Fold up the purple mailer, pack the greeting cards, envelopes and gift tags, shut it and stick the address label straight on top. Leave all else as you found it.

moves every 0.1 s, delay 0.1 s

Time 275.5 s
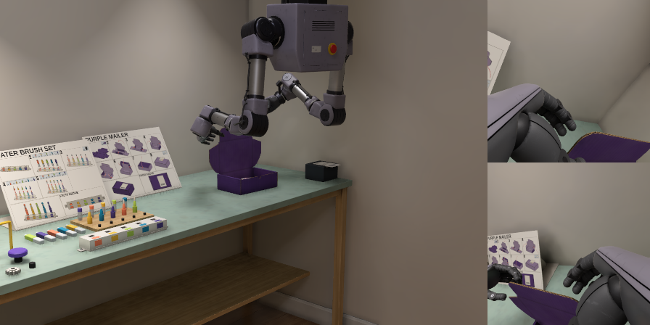C511 R514593999459564435421511561058t515511624i524583625m505583625r486584622l464583610e595584951 L472609969567537564569500428034t515477625i523429626m505427626r487426622l466423609e509582859

L506501506t500496500i499507500m500508500l502510500
L506500506t500496500i500505500m500506500r501506500l501505500
L505500505t500498499i500503499m500501499r500504500l501505500
L504500503t500491498i500505498m500502499l501504500
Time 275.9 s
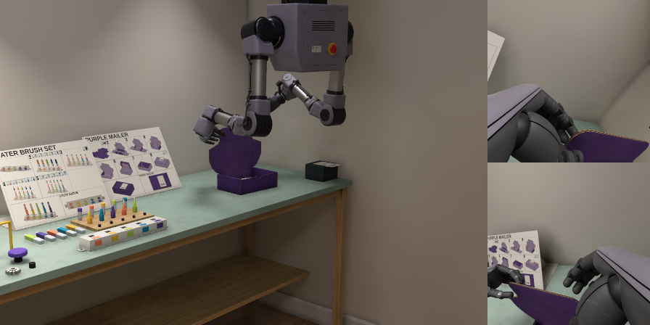C511 R514593999459564435421511561058t515511624i524583625m505583625r486584622l464583610e595584951 L474609972567537564569500428016t515469625i522439626m505437626r488437622l468435609e513583862

Lt500500499i500501500m500501500l501503500
Lt500495499i500503500m500502500
Lt500503501i500499500m500500501r500502500l500502500
Lt500499501i500503500m500503500r501506500l501505500
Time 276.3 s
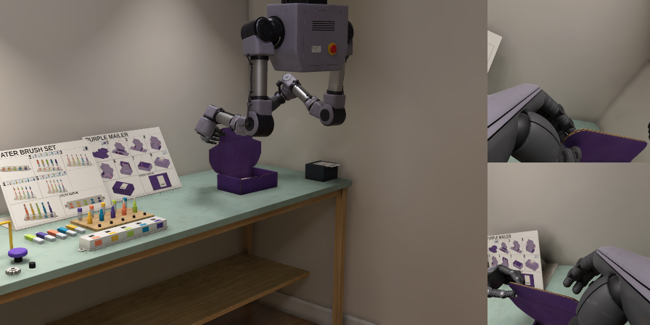C511 R514593999459564435421511561058t515511624i524583625m505583625r486584622l464583610e595584951 L475609973567537564569500428009t515465623i521442625m505439625r488440622l469439609e514583863

Lt500498501i500504500m500505500l501505500
Lm500506499r501506499l501505500
Lt500495500i500505500m500505500r500505499l501505500
Lt500495500m500505500
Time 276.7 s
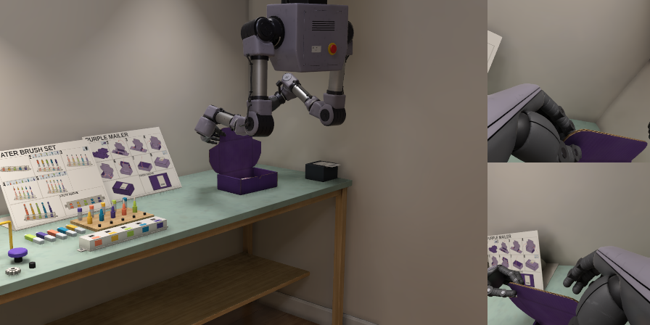C511 R514593999459564435421511561058t515511624i524583625m505583625r486584622l464583610e595584951 L475609973567537564569500428003t515463624i521445625m505444625r489446622l470444609e514583863

Lt500500499i500500499m500504500r500500499
Lt501492497i500503498m500500499r500501499l501503500
Lt502485494i499506497m500501498r500502499
Lt502480492i499509497m500502498r500501500
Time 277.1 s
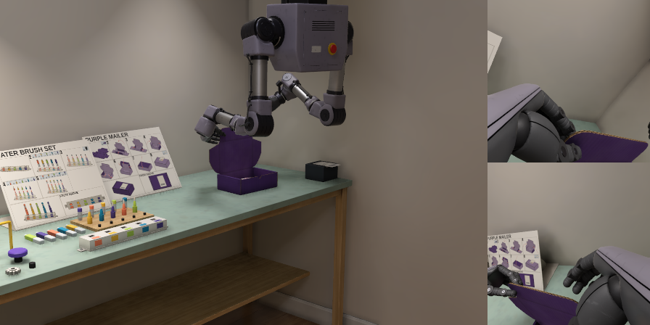C511 R514593999459564435421511561058t515511624i524583625m505583625r486584622l464583610e595584951 L475609973567537564569500428000t515462624i521447625m505447625r489447621l471448610e514583863

Lt502482493m500504498r500502499
Li499510496r500503499
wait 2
L501501498505500505500t502482493
L503501497511500511500
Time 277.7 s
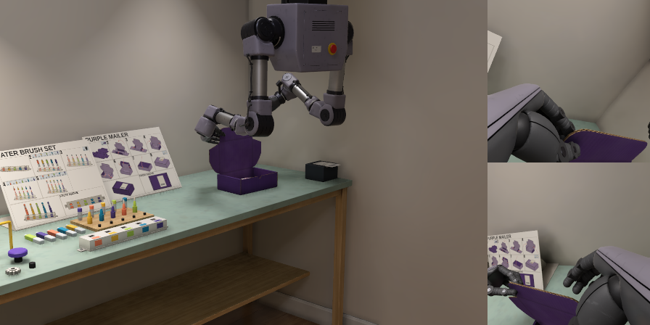C511 R514593999459564435421511561058t515511624i524583625m505583625r486584622l464583610e595584951 L475609973567537564569500428000t515460624i521447625m505447625r489447621l471450610e514583863

L503501496514501514500
L503502496514502514500
R500500500 L503503497513502513500i499513495
L503503497513502514500
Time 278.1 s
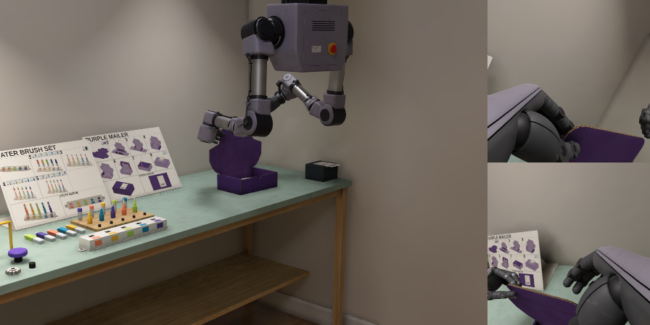C511 R514593999459564435421511561058t515511624i524583625m505583625r486584622l464583610e595584951 L476610972561536570566526429000t516459624i521445626m505447624r489449621l471450610e512582859

L503505497513502514500
R499501502 L503506497513502514500
R489507509498501498500 L503507497513502514500t499485494i499517493m500502499
R477513517495501495500 L502509498513502514500
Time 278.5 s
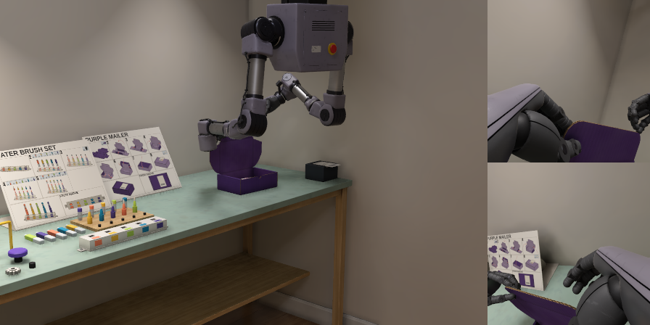C511 R514594999459564435421511561058t515511624i524583625m505583625r486584622l464583610e595584951 L477610971556534576556552436000t518457623i521443627m505448624r489450621l471450610e507581857

R471515522494500494500 L501510499513502515500t496488495i499517493
R473514522495500494500 L501512499512502515500
R474515521495501493500 L501514499512501515500t493491496
R476515518495501494500 L500515500512501515500
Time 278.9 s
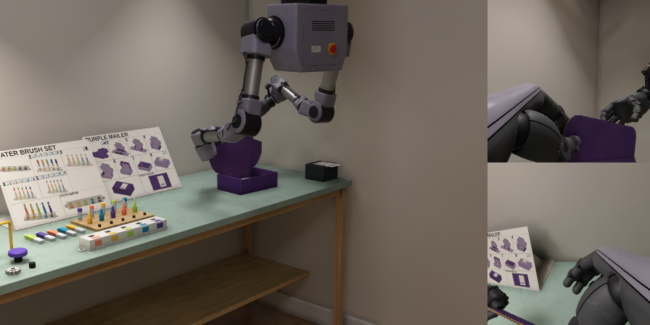C511 R503600999463561430423522560058t515511624i524583625m505583625r486584622l464583610e582582960 L478612970551529581541575447000t521453622i522438627m505448624r489450621l471450610e502582860

R492514503498501496500 L500516500511501515500t497490495i498520493
R508516487t500501500i500499500m500498500r500498500 L500517500511501515500
R514519480t500505500i500497500l500499500 L500516500511501515500
R512520483t500501500i500498500r500499500l500501500 L499513501511501514500
